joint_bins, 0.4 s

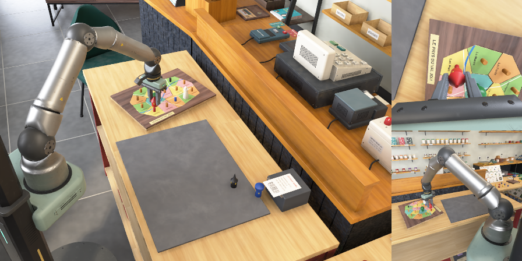R joints -7 45 -18 86 16 52 -11, 628 -51 77, -1 0 -100, 9 100 0, 31. Torso joints 505. Base. Camera -535 -923 1134, 66 37 -65, 50 -87 1

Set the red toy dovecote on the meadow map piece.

128 132 129 130 128 124 128 49 128 128 128 128
